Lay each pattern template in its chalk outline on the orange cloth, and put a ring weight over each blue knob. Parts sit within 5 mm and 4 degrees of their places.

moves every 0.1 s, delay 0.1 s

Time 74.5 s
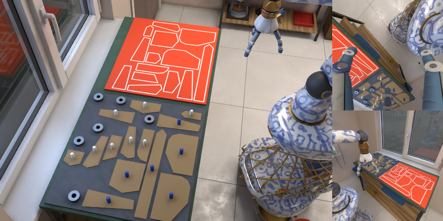C551 R598732524500600500516500401142t500418647i571541647m429541647e673670494

hold
R500501493t500506500i495497500m505497500
R501504482t500512500i490494500m510494500
R501506471t500511500i490494500m510494500
R501507463t500509499i491495499m509495499
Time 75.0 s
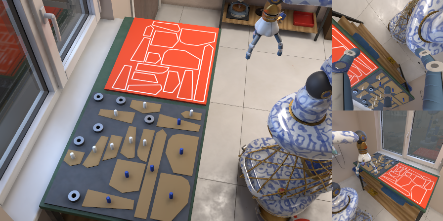C551 R598734517500600501516501401126t500429647i562535647m439535647e676670494

R501506470t500506500i491495500m509495500
R501503486t500505500i490495500m510495500
Rt500506500i490494500m510494500
Rt500507500i490494500m510494500
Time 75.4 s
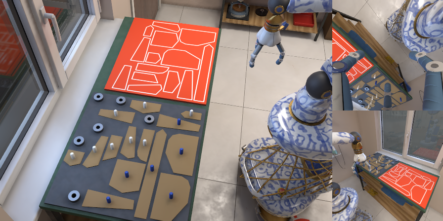C551 R599736509500600501516501401104t500436647i550529647m450529647e678671494

Rt500508500i490494500m510494500
Rt500508500i490494500m510494500
R500497500t500508500i490494500m510494500
R500491500t500508500i490494500m510494500e499491499
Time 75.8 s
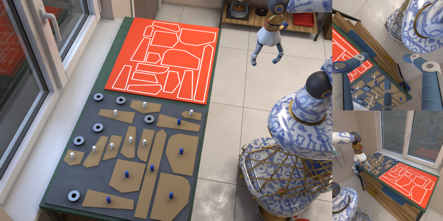C551 R599735509500600501516501401079t500446647i539522647m461522647e678671494

R500483500t500508500i489494500m511494500e499482499
R500477500t500511500i489494500m511494500e499477500
R500473500t500512500i489494500m511494500e500478501
R500475500t500512500i494496500m506496500e500478500
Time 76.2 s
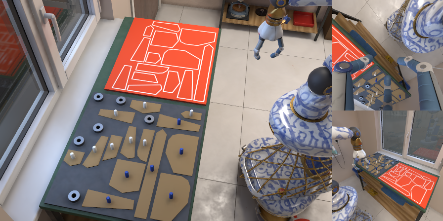C551 R598726509500600501516501401051t500459647i526515647m474515647e678663494

R500478500t500512500i495497500m505497500e500478500
R500478500t500513500i496498500m504498500e499478500
R500478500t500501499i497498499m503498499e500478500
R500478500t500504498i491495497m509495497e500478500
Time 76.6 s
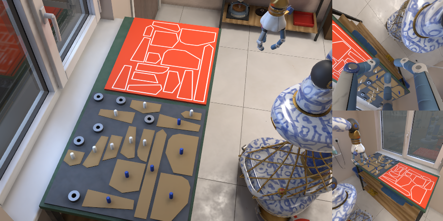C551 R599716509500600501516501401034t500472647i521512647m479512647e678653494

R500479500t500502500i499500500m501500500e500478500
R500483500e499478500
R500490500t500503501e499483500
Rt500501499i499499499m501499499
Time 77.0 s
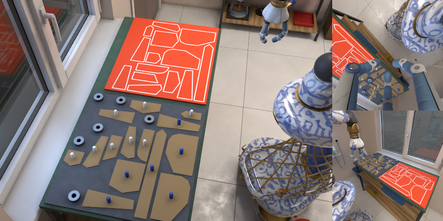C551 R599709509500600501516501401030t500474647i519511647m481511647e678645494

Rt500502500i501500500m499500500
Rt500502500
hold
hold
B502501499
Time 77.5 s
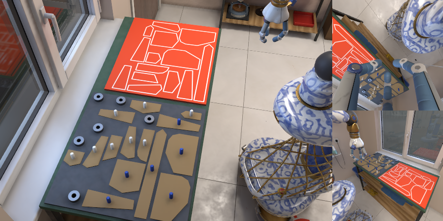C551 R599709509500600501516501401029t500477646i520511646m481511646e678645494

B506505496
R499499500 B513511491
B521518485
B528523480
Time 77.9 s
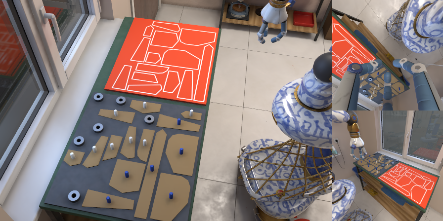C551 R595709506499600500513501401029t500477646i520511646m480511646e674645489

B533527477
B538531473
B543535470
B547538467
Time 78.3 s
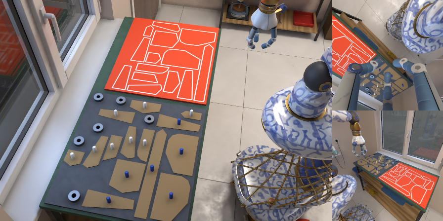C551 R583709497499600501505501400029t500477646i520511646m480511646e660644474

B550540465
B552542464
B552541465
B551541465
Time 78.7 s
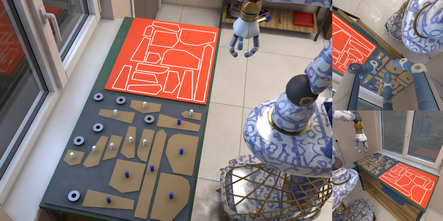C551 R565709485500600501495501400029t500477646i520511646m480511646e639644455

B549539465
B546537467
B543535470
B539532473
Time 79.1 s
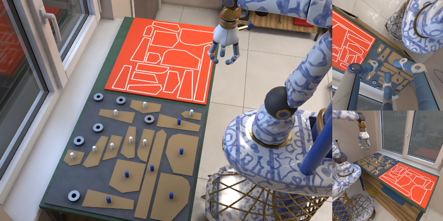C551 R548709477500600501485501401029t500477646i520511646m480511646e619644439

B533527477
B526522482
B520517486
B514512490
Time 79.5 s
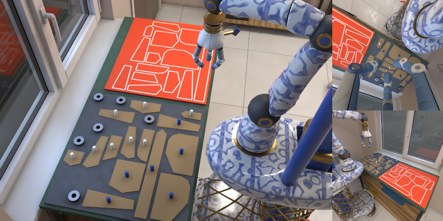C551 R537709473500600501480501402029t500477646i520511646m480511646e606644431

hold
hold
hold
hold
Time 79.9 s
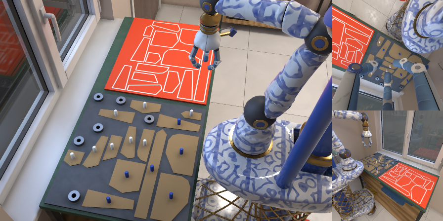C551 R536709473500600501479501402029t500477646i520511646m480511646e604644430

hold
hold
hold
R498500499
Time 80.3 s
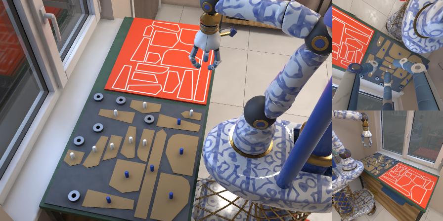C551 R535709472500600501479501402029t500477646i520511646m480511646e604644430

R495502498500503500500
R489506496501506500500
R483509493501509500500e490497504
R477513489502512500500e486497506
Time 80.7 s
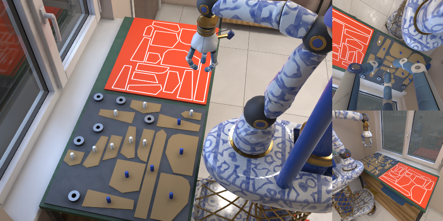C551 R532711471500600502473501404029t500477646i520511646m480511646e602644430

R471517485502515500500e482496506
R467521479502518500500e477496505
R465524474502521501500e474496504
R464528469502523502500e472496502
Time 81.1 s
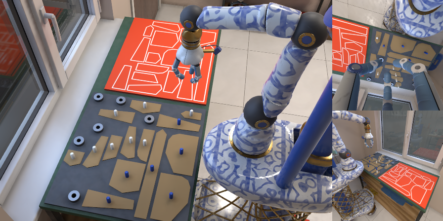C551 R518720463501600505448505415029t500477646i520511646m480511646e591642433

R464531464501525503500e469497500
R466534458501526503500e468498498
R469538453501528503500
R474540448500529504500
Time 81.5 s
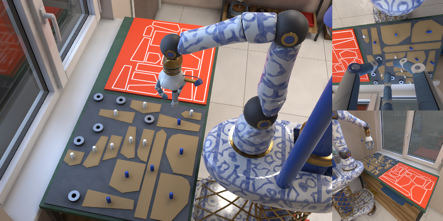C551 R504732448500600507423505436029t500477646i520511646m480511646e581641432

R480542446499529504500
R486542445498530503500
R492542445497529503500
R499540447497528503500
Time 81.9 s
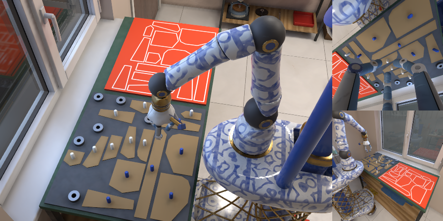C551 R496750426499600507403501474029t500477646i520511646m480511646e565642428

R504538449497527502500
R508536453497525501500
R511533458497523501500
R513528464497520500500
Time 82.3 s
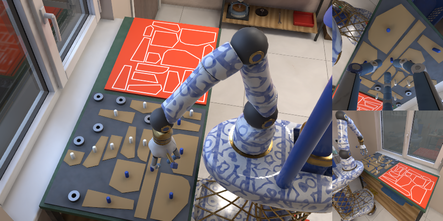C551 R499767403499600504401498516029t500477646i520511646m480511646e552647419

R513523470497518500500
R512519476498515500500
R510514483498511500500
R507509489498506499500
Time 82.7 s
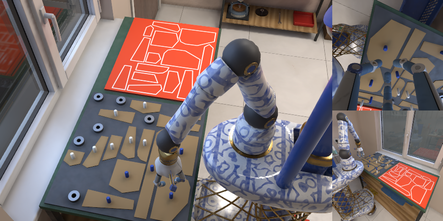C551 R503775392500600501407499536029t500477646i520511646m480511646e548649414

R503504495499503500500
R501501498
hold
hold
